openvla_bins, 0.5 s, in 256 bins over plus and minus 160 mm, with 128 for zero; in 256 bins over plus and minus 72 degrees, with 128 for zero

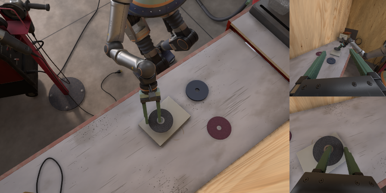R 35 99 1075, 12 89 45, -99 13 1, 42. L 376 -405 1023, -54 81 -25, -83 -56 -1, 80. Camera 1095, -6 -40 -91

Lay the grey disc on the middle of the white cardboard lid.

141 125 146 128 127 125 105 128 128 128 128 128 128 255
